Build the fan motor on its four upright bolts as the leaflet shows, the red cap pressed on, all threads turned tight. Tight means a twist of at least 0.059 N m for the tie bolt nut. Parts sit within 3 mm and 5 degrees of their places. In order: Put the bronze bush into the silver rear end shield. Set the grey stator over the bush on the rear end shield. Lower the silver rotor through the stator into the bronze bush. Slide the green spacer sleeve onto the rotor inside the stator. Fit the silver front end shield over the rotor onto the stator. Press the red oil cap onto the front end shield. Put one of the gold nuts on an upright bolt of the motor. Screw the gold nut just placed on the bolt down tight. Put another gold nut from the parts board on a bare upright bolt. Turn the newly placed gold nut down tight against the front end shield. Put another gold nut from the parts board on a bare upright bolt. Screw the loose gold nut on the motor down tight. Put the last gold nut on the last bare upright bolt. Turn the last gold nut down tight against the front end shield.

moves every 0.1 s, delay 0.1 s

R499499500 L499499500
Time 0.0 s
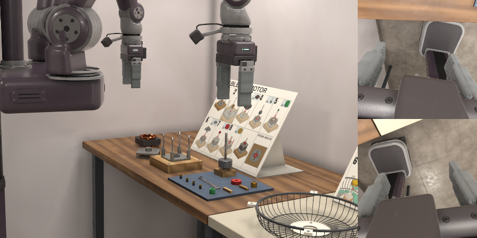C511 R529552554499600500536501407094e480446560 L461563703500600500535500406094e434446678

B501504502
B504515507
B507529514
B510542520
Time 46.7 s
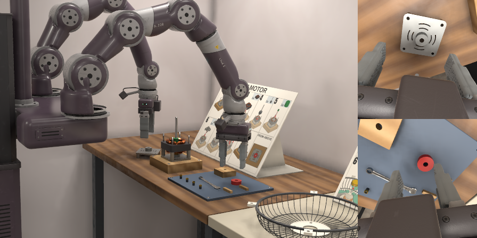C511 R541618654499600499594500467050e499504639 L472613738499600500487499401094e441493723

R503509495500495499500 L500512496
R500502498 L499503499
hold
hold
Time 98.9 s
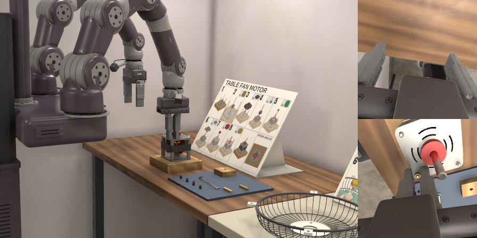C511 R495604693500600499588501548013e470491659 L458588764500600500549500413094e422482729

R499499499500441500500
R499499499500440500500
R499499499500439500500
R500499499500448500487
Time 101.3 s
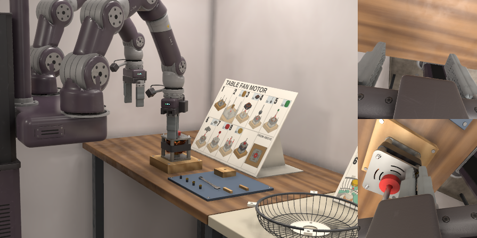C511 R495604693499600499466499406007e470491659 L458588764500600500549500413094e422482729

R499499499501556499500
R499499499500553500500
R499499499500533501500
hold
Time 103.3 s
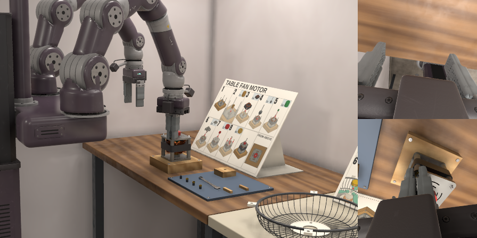C511 R494604693499600499411499545007e470491659 L458588764500600500549500413094e422482729

R500499499500500499510
R500499499500500499506
R499500499500496500500
R499500499500480500500
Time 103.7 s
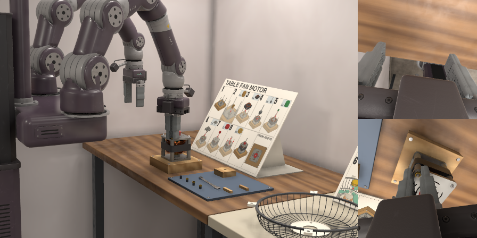C511 R495604693500600499411500545013e470491659 L458588764500600500549500413094e422482729

R499499499500463500500
R499499499500455500500
R500499499500454500500
R500499499500454500500
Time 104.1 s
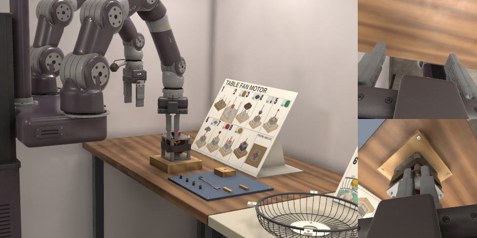C511 R494604693500600499400500492013e469491659 L458588764500600500549500413094e422482729

R499499499500456500500
R499499498500473500500
R500499498500491500487
R500500499
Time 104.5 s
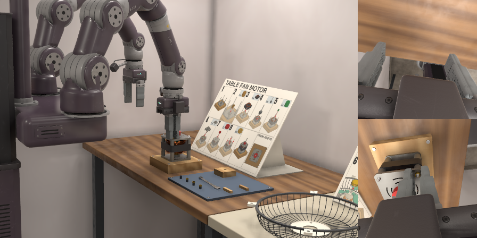C511 R494604693500600499416499445012e469491659 L458588764500600500549500413094e422482729

hold
hold
R500500499500502500500
R500500499500511500500
R500500499500520500500
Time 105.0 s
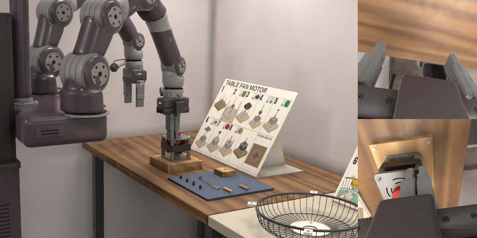C511 R495604693500600499416499446007e470491659 L458588764500600500549500413094e422482729

R500500499500525500500
R500500499500524500500
R500500499500515500500
Re501497502
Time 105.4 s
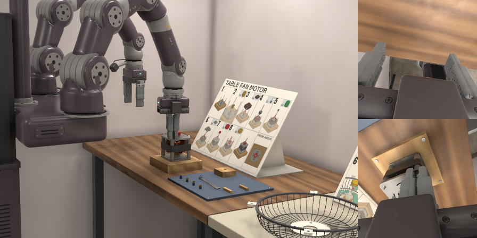C511 R495604693499600499403499476007e470491659 L458588764500600500549500413094e422482729

hold
hold
R500500499501506500500
R500500499501511500500
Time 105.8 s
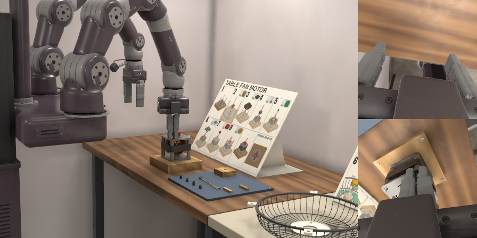C511 R494604693499600499402499480007e470491659 L458588764500600500549500413094e422482729

R500500499500508499500
hold
R500500499500501500500
hold
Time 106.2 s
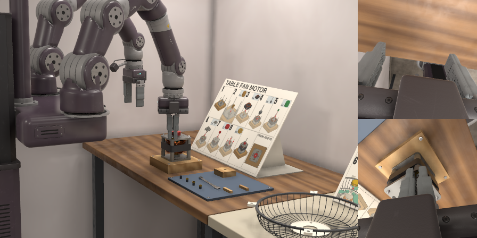C511 R495604693500600499401500490007e470491659 L458588764500600500549500413094e422482729

hold
R500499499500500500510
R500499499500500500506
hold
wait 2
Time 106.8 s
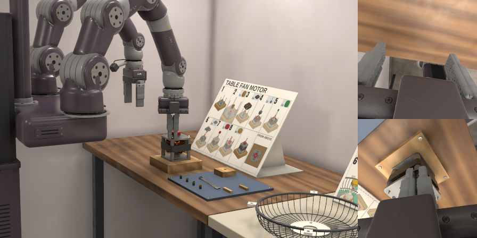C511 R495604693499600499400499490011e470491659 L458588764500600500549500413094e422482729

hold
R499500499
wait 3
R500492499500497500500
R500486498500492500505
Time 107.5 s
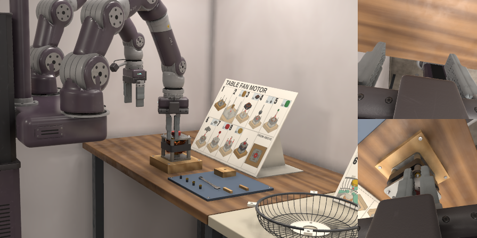C511 R495604693499600499400499490013e470491659 L458588764500600500549500413094e422482729

R501489493500485500500
R503496486500477500500
R507504476500465500500
R511512466500455500500
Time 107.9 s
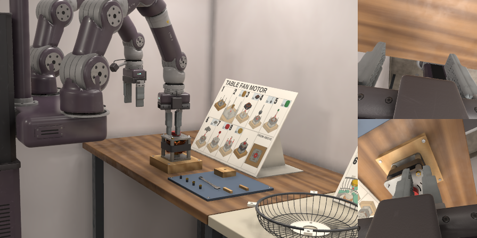C511 R495600690499600499405499469018e469488656 L458588764500600500549500413094e422482729

R513518459500449500500
R513521456500447500500
R513523456500447499500
R513524457500446499500
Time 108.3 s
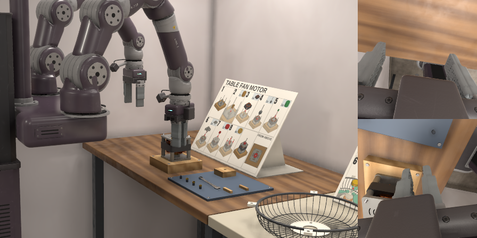C511 R501607674499600500449499414018e475489650 L458588764500600500549500413094e422482729

R511524460499447500500e525513489 Le500501500
R510523465499450499500
R507517476499460499500
R503511487499472499500
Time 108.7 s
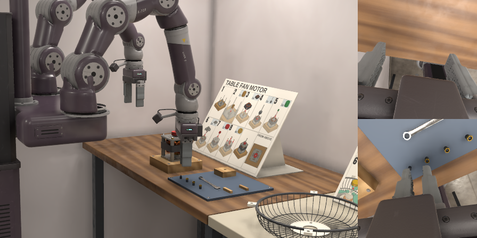C511 R506618657499600500525500403018e485495645 L458588764500600500549500413094e422482729

R501505495499486499500
hold
R499500500500499500500
hold
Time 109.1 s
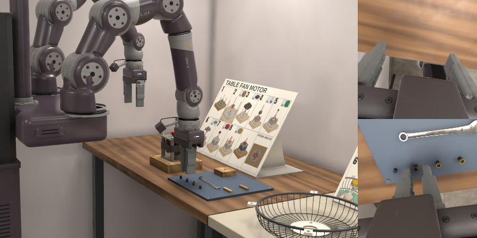C511 R507621654500600499549499413018e488497644 L458588764500600500549500413094e422482729

R500499499
hold
R499500499
R498506500
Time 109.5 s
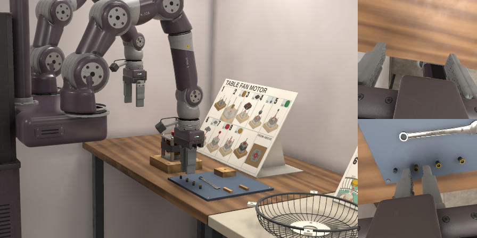C511 R507621654500600499549500413018e488497644 L458588764500600500549500413094e422482729

R498511501
R499511500500499500500
R499509499
hold
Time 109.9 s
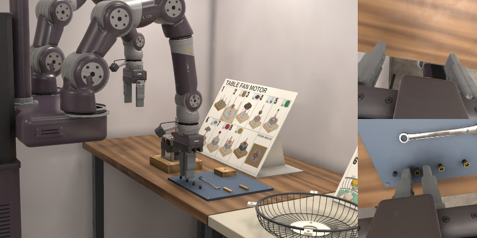C511 R506625654500600499550500413018e489500645 L458588764500600500549500413094e422482729

R499501500
hold
R499499499500500500482
hold
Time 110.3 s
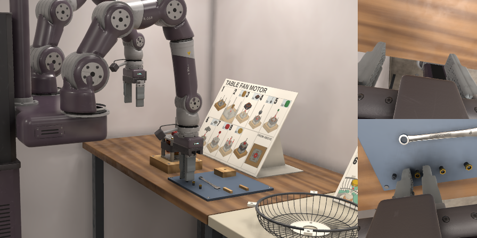C511 R506626654500600499550500414018e490502645 L458588764500600500549500413094e422482729

hold
hold
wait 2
R500487500500492500500
R502475502500482500500
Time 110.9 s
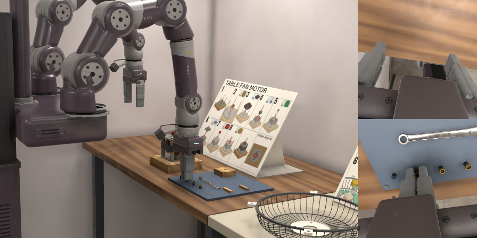C511 R506626654500600499550500414007e490501645 L458588764500600500549500413094e422482729

R506468509500467500500
R509467516500454500500
R514469525500448500500
R515472531499445500500
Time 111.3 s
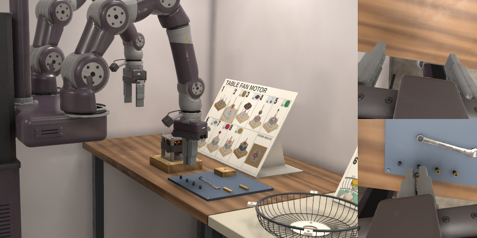C511 R508616657500600500578500437007e484492644 L458588764500600500549500413094e422482729

R513476537500444500500
R511480541500445500500
R506483542500446500500
R501485543501445500500
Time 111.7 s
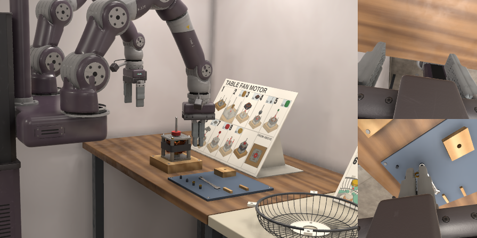C511 R515604674500600499597500524007e481490649 L458588764500600500549500413094e422482729

R496487544501445500500
R491490544501445500500
R486493543501445500500
R482495540501446500500
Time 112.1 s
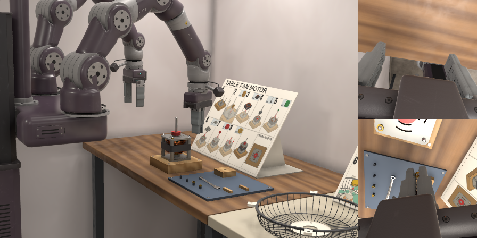C511 R514599690500600499557501582007e479492657 L458588764500600500549500413094e422482729

R477498536500445500500
R476501532500446500500
R479504524501453500500
R484506515501462501500
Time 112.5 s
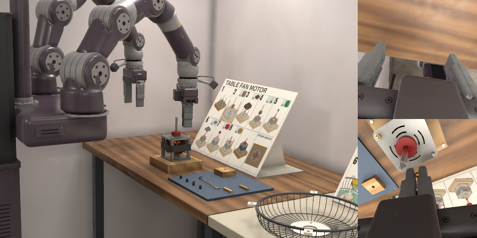C511 R506597708500600499478501598007e474496666 L458588764500600500549500413094e422482729

R490508507500472501500
R495508502500482500500
R499505499501491500500
hold
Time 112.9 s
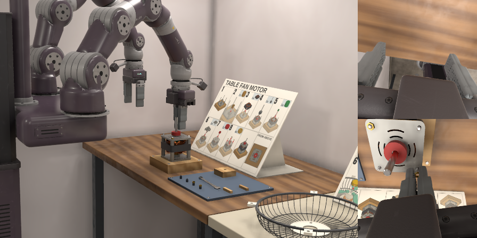C511 R500601714500600499431501572007e472499669 L458588764500600500549500413094e422482729

hold
hold
R499501499
R499503499
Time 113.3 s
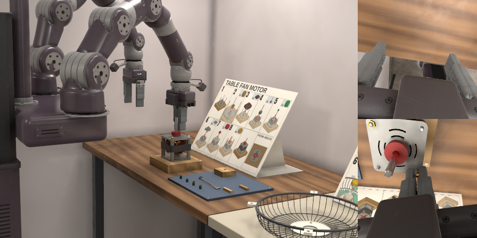C511 R500601714499600500429500570007e472499669 L458588764500600500549500413094e422482729

R499505498
R500505498
hold
hold
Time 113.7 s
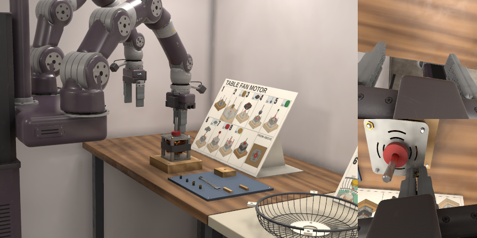C511 R500603714499600499429500570007e472500670 L458588764500600500549500413094e422482729

R499500499500523500500
R499501499500547500500
R499501499500555500500
R499500499500556500500
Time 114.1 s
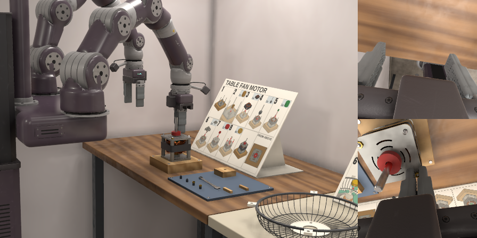C511 R501603714500600499466500594007e472500670 L458588764500600500549500413094e422482729

R499500499500556500500
R499501499500556500500
R499500499500556500500
R499500499500556500500
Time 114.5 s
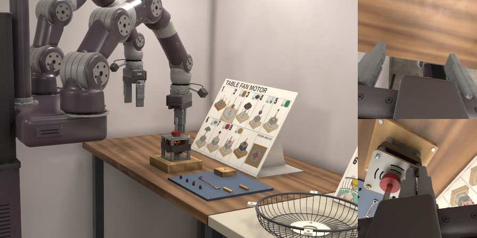C511 R500603714500600499548501588007e472500670 L458588764500600500549500413094e422482729

R499500499501555500500
R499500500501555500500
R499500500500556501500
R499500500500556501500
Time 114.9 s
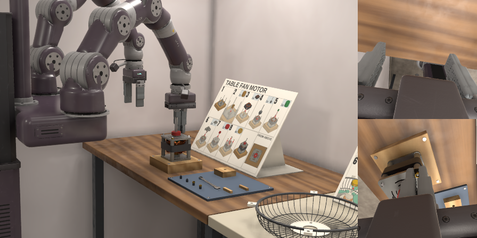C511 R500603714500600499597500524007e472500670 L458588764500600500549500413094e422482729

R499500500501556500500
R499500500501556500500
R499500500501556500500
R499500500501556500500
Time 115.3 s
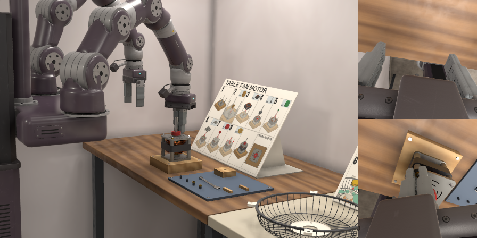C511 R500604714500600499583500444007e472500670 L458588764500600500549500413094e422482729

R499500500501555500500
R499500500501556500500
R500500500501555501500
R500500500501556501500
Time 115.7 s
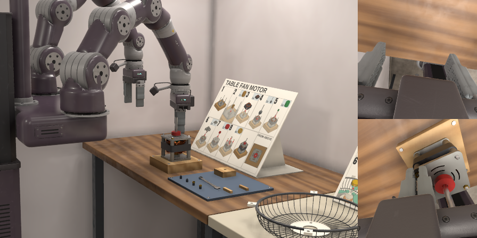C511 R500604714500600500514500401007e472500670 L458588764500600500549500413094e422482729

R500500500500556500500
R500500499500556500500
R500500499501555500500
R500500499501555500500
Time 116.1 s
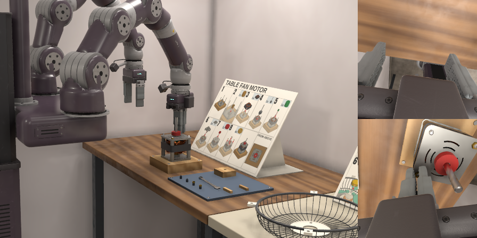C511 R500604714499600500436499423007e472500670 L458588764500600500549500413094e422482729

R500500499500556500500
R500500499500556500500
R500500499500555500500
R500500499500551500500
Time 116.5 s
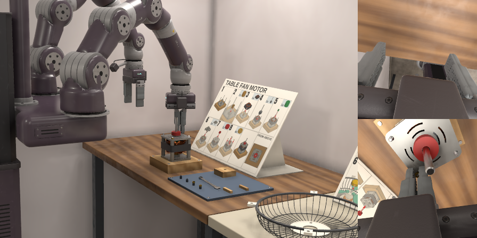C511 R500604714499600500400499497007e472500670 L458588764500600500549500413094e422482729

R499500499500532500500
R499500499500512499500
hold
R499500499500500500500
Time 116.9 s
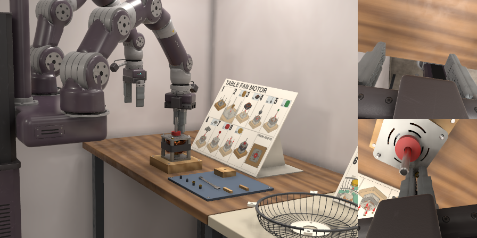C511 R500604714500600499407500535007e472500670 L458588764500600500549500413094e422482729

R499500499500496500510
R499500499500475500506
R499500499500452500500
R499500499500441500500
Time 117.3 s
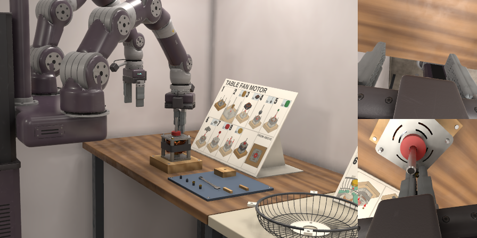C511 R500604714500600499401500512007e472500670 L458588764500600500549500413094e422482729

R500500499500439500500
R500500499500438500500
R500500499500439500500
R500499499500440500500
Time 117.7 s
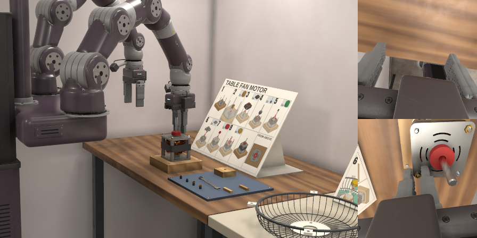C511 R500604714500600500429500429013e472500670 L458588764500600500549500413094e422482729

R499499499500440500500
R499499499500440500500
R500499499500440500500
R500499499500440500500
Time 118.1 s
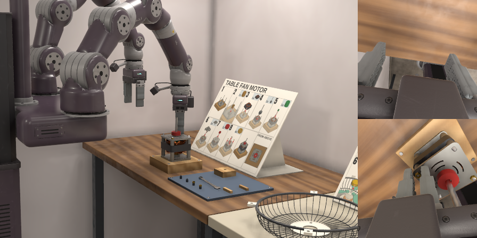C511 R500604714500600500511500401013e472500670 L458588764500600500549500413094e422482729

R500499499500440500500
R499499499500440500500
R499499498500441499500
R500499498500440499500
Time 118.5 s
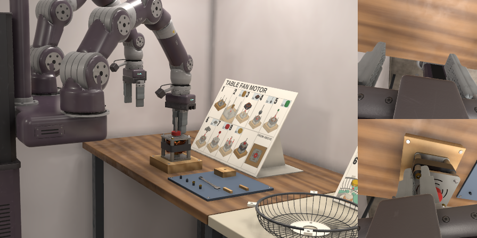C511 R500604714499600500585501447013e472500670 L458588764500600500549500413094e422482729

R500499499499440500500
R500500499499440500500
R499500499500440500500
R499499498500440500500
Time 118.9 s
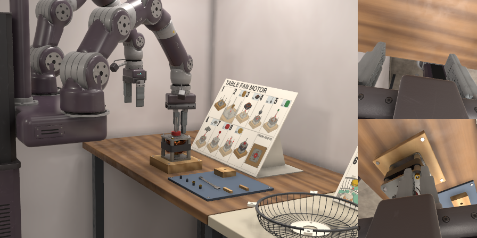C511 R500604714499600499594501534013e472501670 L458588764500600500549500413094e422482729

R499499498500441500500
R500499499500440500500
R500499499501440500500
R500499499501440500500
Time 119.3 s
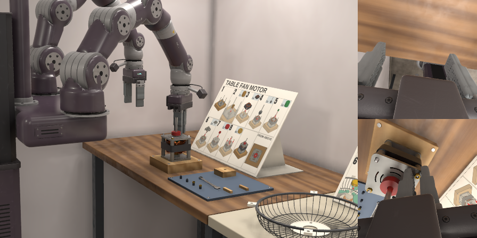C511 R500604714499600499532501595013e472501670 L458588764500600500549500413094e422482729

R500499498500449499487
R499499498500491499500
R499499499500535500500
R499499499500555500500
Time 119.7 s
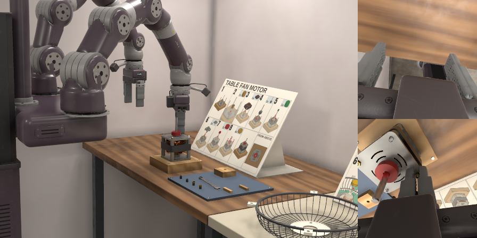C511 R500604714500600499495501600007e472500670 L458588764500600500549500413094e422482729

R500499499501559500500
R500499499501560500500
R499499499500560500500
R499499499500560500500
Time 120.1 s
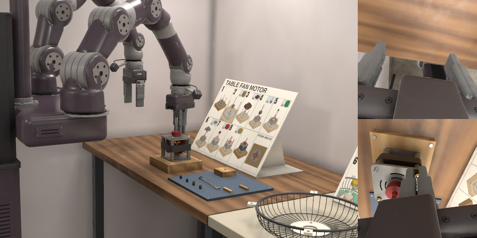C511 R500604714500600499574501568007e472500670 L458588764500600500549500413094e422482729

R499499499501560500500
R499499499501560500500
R499499499501559501500
R499499499501560501500
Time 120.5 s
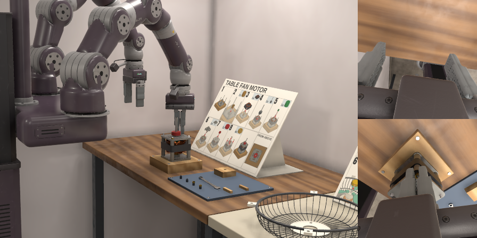C511 R500604714500600499599500484007e472500670 L458588764500600500549500413094e422482729

R499499499500560500500
R499499499500560500500
R499499499501560500500
R499499499501559500500
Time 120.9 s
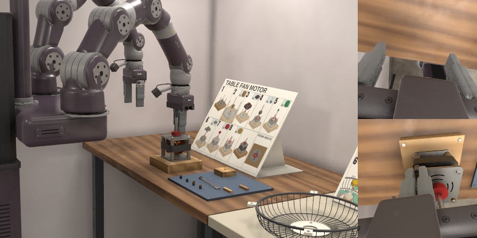C511 R500604714500600499549500413007e472501670 L458588764500600500549500413094e422482729

R499499499501560501500
R499499499501559501500
R499499499500559500500
R499499499500560500500
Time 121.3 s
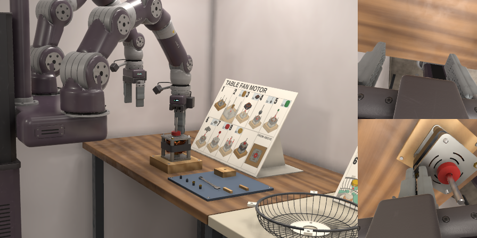C511 R500604714500600500462500407007e472500670 L458588764500600500549500413094e422482729

R499499500501560500500
R499499499501559500500
R499499499501559500500
R499499499500560500500
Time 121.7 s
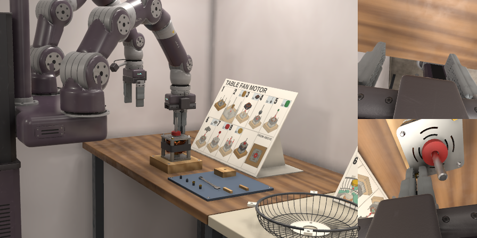C511 R500604714500600500408500461007e472501670 L458588764500600500549500413094e422482729

R499499499500555500500
R499499499501534500500
R499499499501512500500
hold
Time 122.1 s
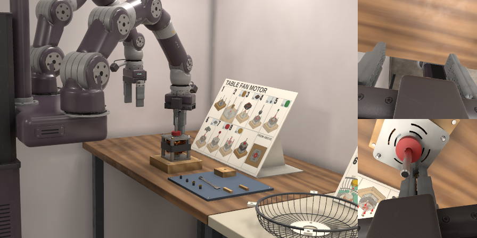C511 R500604714500600500406500535007e472501670 L458588764500600500549500413094e422482729

R499499499500500500500
hold
R499499499500496500510
R499499499500475500506
R500499499500452500500
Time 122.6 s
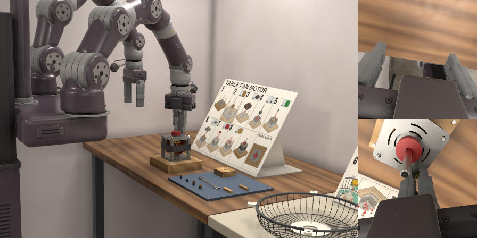C511 R500604714500600500404500529017e472501670 L458588764500600500549500413094e422482729

R500499499500442500500
R500499499500441500500e502498503 Le501502501
R500499499500441500500
R500500499500440500500
